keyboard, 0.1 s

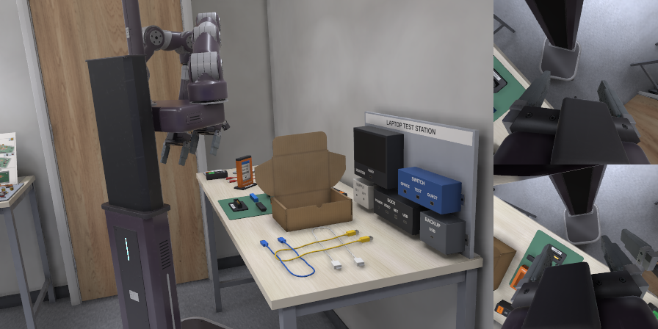R -194 317 1661, -26 88 -39, -82 0 57, 94. L -331 366 1748, -27 88 -39, -82 0 57, 94. Base. Camera 540, -2 22 97, 100 7 0

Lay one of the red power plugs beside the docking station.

R> s1 B 21 20 -3.2
